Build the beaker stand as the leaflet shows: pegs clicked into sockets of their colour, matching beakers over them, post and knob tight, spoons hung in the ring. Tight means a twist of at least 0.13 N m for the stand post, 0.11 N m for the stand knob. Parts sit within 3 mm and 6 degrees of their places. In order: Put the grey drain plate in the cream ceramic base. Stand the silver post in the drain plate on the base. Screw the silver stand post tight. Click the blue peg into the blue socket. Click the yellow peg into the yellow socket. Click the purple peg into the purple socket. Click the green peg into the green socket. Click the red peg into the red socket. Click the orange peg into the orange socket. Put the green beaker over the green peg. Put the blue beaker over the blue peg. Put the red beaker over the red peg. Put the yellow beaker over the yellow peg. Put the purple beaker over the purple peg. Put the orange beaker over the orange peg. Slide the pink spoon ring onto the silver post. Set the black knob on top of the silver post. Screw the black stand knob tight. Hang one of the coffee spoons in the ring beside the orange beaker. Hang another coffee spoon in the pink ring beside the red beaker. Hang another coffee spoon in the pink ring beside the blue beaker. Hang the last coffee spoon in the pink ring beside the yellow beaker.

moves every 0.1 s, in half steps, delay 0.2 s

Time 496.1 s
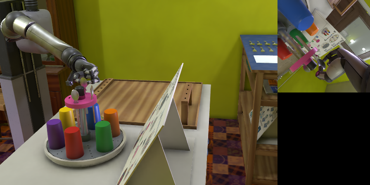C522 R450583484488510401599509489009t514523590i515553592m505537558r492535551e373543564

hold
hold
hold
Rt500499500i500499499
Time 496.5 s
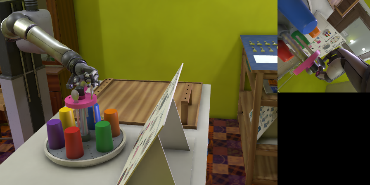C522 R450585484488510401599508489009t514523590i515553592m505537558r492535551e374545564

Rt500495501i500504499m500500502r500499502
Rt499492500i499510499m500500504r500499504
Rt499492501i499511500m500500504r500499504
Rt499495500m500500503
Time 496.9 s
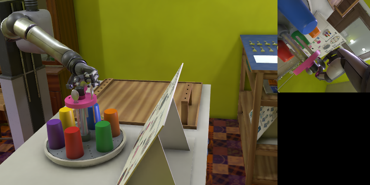C522 R450585484488510401599509489012t514521591i515555591m505536559r492534552e374545564

hold
hold
hold
hold
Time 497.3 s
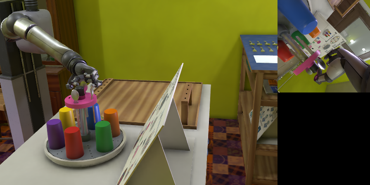C522 R450585484488510401599509489023t513514591i514564592m505536562r492534555e374545564

hold
hold
R500498518
R502498536
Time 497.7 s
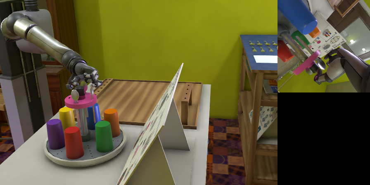C522 R450585484488510401599509489023t513514591i514564592m505536562r492534555e374545564

R502496558508500499500e481478496
R502494572516502496500
R498492573528502495500
R497492567536502494500
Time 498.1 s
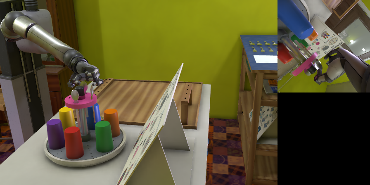C522 R450585490488513402599508489023t513514591i514564592m505536562r492534555e372543564

R492496555544502493500
R489500549547504491500
R487508544549504491500
R484514540549502491500
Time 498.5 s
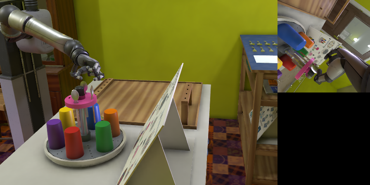C522 R450586501488533406599507489023t513514591i514564592m505536562r492534555e368537564

R484518538549502491500
R484520538549502491500
R486520536549502491500
R486522536549502491500
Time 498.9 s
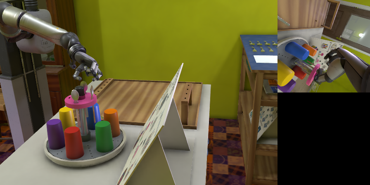C522 R447589508489559420599504489023t513514591i514564592m505536562r492534555e363534563

R488524536550500493500
R490524535550500493500e474518487
R491526533548496493500e474526485
R491526531546490493500e474532483
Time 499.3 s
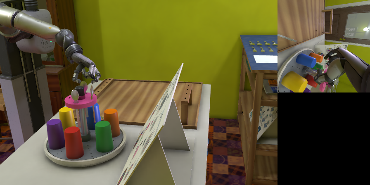C522 R445594514492580440599502489023t513514591i514564592m505536562r492534555e358534562

R493524531544484493500e476538482
R493522531544480493500
R493524531544478495500
R493524529542476498500
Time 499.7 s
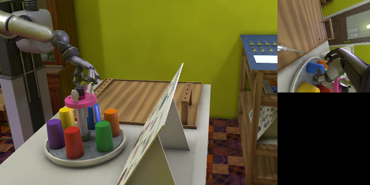C522 R444599520498593463600500495023t513514591i514564592m505536562r492534555e354538559

R493526529540476500500
R493526531538474502500
R494530537534470500500
R493536545526464501500
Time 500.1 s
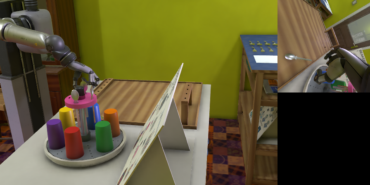C522 R443604525503599486600499509023t513514591i514564592m505536562r492534555e353546557

R492544555516458500500
R490552559508454501500
R492560553502452502500
R495568543500450500500
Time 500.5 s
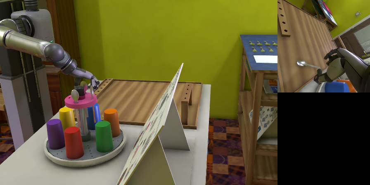C522 R442610533503600501596497529023t513514591i514564592m505536562r492534555e355552556

R497572526500452500500
R498574514500454500500
R499562506500464500500
R500544504500474500500
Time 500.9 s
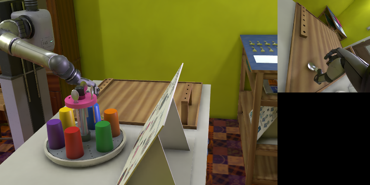C522 R441622539502600502584497554023t513514591i514564592m505536562r492534555e359558557

R498524502
R498510502500492500500
hold
hold
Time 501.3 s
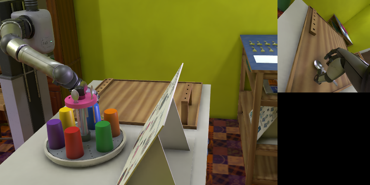C522 R441629539502600503575497566023t513514591i514564592m505536562r492534555e366564559

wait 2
R500500502
R502504502
R502508502
R500510502
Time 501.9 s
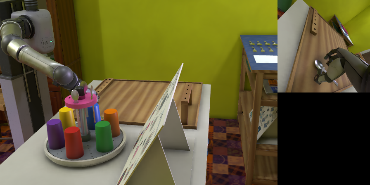C522 R441630539502600503574497567023t513514591i514564592m505536562r492534555e367564559

R498510502
R498512502
R500512502
R500512502
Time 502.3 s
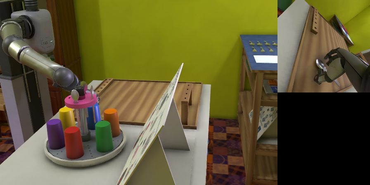C522 R441632539501600503574497567023t513514591i514564592m505536562r492534555e368566560

R500510502
R498510502
R498510502
R500498502
